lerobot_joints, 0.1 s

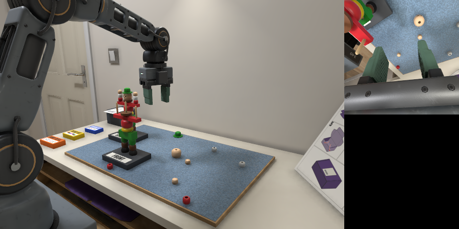R joints -2 16 92 0 72 111, 514 14 220, 0 0 -100, 94 -33 0, 50. Torso joints 424. Base. Camera -64 -521 382, 75 61 -26, 63 -78 -2
{"j1.pos": -1.8, "j2.pos": 16.4, "j3.pos": 91.6, "j4.pos": -0.1, "j5.pos": 72.0, "j6.pos": 111.0, "grip.pos": 53, "t1.pos": 423.7, "forward.pos": 0.0, "left.pos": 0.0, "turn_left.pos": 0.0}

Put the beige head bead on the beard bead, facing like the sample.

{"j1.pos": 1.1, "j2.pos": 21.8, "j3.pos": 90.6, "j4.pos": -0.3, "j5.pos": 67.6, "j6.pos": 108.1, "grip.pos": 53, "t1.pos": 423.6, "forward.pos": 0.0, "left.pos": 0.0, "turn_left.pos": 0.0}
